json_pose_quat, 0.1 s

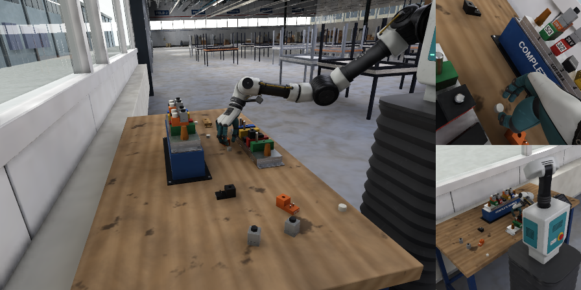R 584 -391 924, 0 0 -100, 87 50 0, 28, tips 15 25 124, 24 68 125, 6 68 124, -10 40 65, -21 39 59. Base. Camera 843 622 1327, -19 -91 -37, -98 22 -4
{"arm": {"position": [0.584, -0.391, 0.924], "rotation": [0.001, -0.499, -0.866, 0.002], "gripper": 0.028, "thumb": [0.015, 0.025, 0.124], "index": [0.024, 0.068, 0.125], "middle": [0.006, 0.068, 0.124], "ring": [-0.010, 0.040, 0.065], "little": [-0.021, 0.039, 0.059]}, "base": [0.000, 0.000, 0.000]}

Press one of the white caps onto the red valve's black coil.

{"arm": {"position": [0.584, -0.391, 0.920], "rotation": [0.000, -0.500, -0.866, 0.002], "gripper": 0.033, "thumb": [0.015, 0.023, 0.125], "index": [0.024, 0.071, 0.125], "middle": [0.006, 0.071, 0.125], "ring": [-0.010, 0.040, 0.067], "little": [-0.021, 0.039, 0.060]}}
